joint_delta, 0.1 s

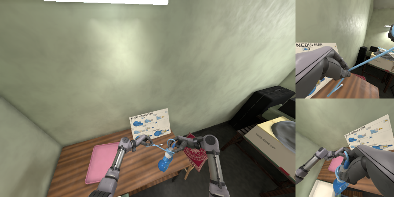R joints 29 9 84 72 -98 23, 530 -113 395, -55 76 -36, 84 46 -30, 25, tips 16 29 124, 22 67 126, 5 71 127, -12 43 56, -28 40 51. L joints 32 -3 49 74 -53 -36, 627 21 242, -2 -81 -58, -93 23 -30, 0, tips 17 -37 126, 21 -54 126, 5 -49 126, -12 -43 56, -28 -40 51. Torso joints 704. Base. Head 6 40. Camera 245 9 1028, 76 8 -64, 10 -99 0

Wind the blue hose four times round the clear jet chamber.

R509504442619514451485t503533485i498479493m500478491r500500500l500500501 L499512505545489520500t500482494i499508497m500506497r500501500l500501501 B500500500 E499500
